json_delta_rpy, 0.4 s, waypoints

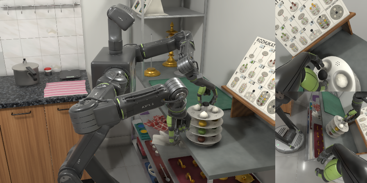R 279 -380 222, -7 -22 -97, 26 94 -23, 18, tips 15 31 124, 23 63 126, 6 63 125, -10 40 66, -21 39 60. L 447 -12 205, 3 0 -100, -93 -37 -2, 39, tips 15 -20 124, 24 -74 125, 6 -74 125, -10 -40 66, -22 -39 59. Base. Camera 238 -1361 800, -8 92 -37, 100 8 -1

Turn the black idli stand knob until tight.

{"right": {"position": {"x": 0.0, "y": 0.2, "z": 0.4}, "rotation": {"roll": 0.0, "pitch": -0.1, "yaw": 0.0}, "thumb": {"thumb_x": -0.1, "thumb_y": 1.0, "thumb_z": 0.0}, "middle": {"middle_x": -0.1, "middle_y": -0.3, "middle_z": -0.2}, "ring": {"ring_x": -0.1, "ring_y": 0.3, "ring_z": -0.1}, "little": {"little_x": 0.3, "little_y": 0.0, "little_z": 0.0}}, "left": {"position": {"x": -0.6, "y": 0.3, "z": 0.1}, "rotation": {"roll": 0.8, "pitch": 0.5, "yaw": 44.7}, "grip": 0.32, "thumb": {"thumb_x": 0.0, "thumb_y": -5.0, "thumb_z": 0.0}, "index": {"index_x": 0.0, "index_y": 4.0, "index_z": 0.0}, "middle": {"middle_x": 0.0, "middle_y": 5.0, "middle_z": 0.0}, "ring": {"ring_x": -0.1, "ring_y": -0.1, "ring_z": -0.5}, "little": {"little_x": 0.7, "little_y": -0.2, "little_z": 0.0}}, "base": {"forward": -0.1, "left": -0.2, "turn_left": 0.0}}
